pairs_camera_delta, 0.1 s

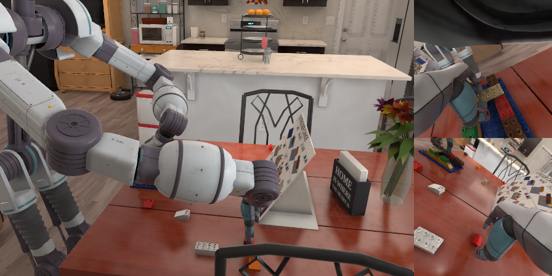R 127 269 1032, -1 93 36, 15 -35 92, 36, tips 21 19 153, 21 97 154, 8 54 93. L -224 128 1409, 5 88 46, 99 0 -11, 12, tips 24 -36 133, 26 -80 134, 9 -56 79. Base. Camera 1452, 1 -93 -36

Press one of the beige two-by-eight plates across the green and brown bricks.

R: position x=+0 y=+1 z=+0 grip=+1 thumb thumb_x=+0 thumb_y=+0 thumb_z=+0 index index_x=-1 index_y=+1 index_z=+0 middle middle_x=+1 middle_y=+0 middle_z=+0 | L: position x=+0 y=+0 z=+0 rotation rx=-0.1 ry=+0.0 rz=+0.3 grip=-12 thumb thumb_x=+0 thumb_y=-4 thumb_z=-2 index index_x=+1 index_y=+4 index_z=-1 middle middle_x=+0 middle_y=+0 middle_z=+1 | base forward=+0 left=+0 turn_left=+0.0
